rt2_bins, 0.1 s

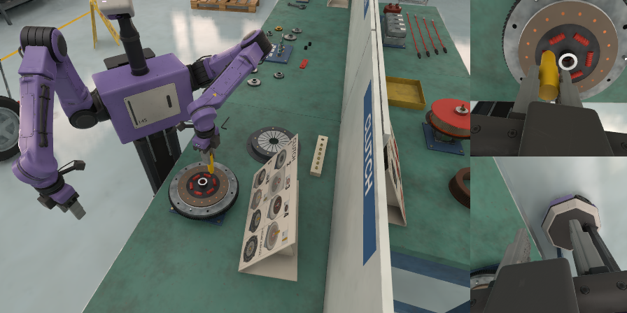R 399 -375 212, 0 0 -100, -83 -56 0, 50. L 414 88 203, 0 2 -100, 52 -86 -1, 25. Base. Camera 1058 -163 927, -60 33 -73, 51 86 -2

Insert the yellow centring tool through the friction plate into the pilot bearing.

0 128 128 128 128 128 128 118 129 124 128 128 128 128 255 128 128 128
